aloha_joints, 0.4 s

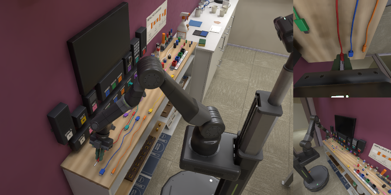R joints -20 49 82 34 41 -85, 576 214 56, 8 41 -91, -99 17 0, 11. Torso joints 523. Base. Camera 163 834 1113, 19 -72 -67, -97 -25 0
[-0.344, 0.862, 1.424, 0.589, 0.715, -1.480, 0.10, 0.523, 0.000, 0.000, 0.000]

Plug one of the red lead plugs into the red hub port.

[-0.313, 0.705, 1.445, 0.510, 0.815, -1.337, 0.00, 0.523, 0.000, 0.000, 0.000]
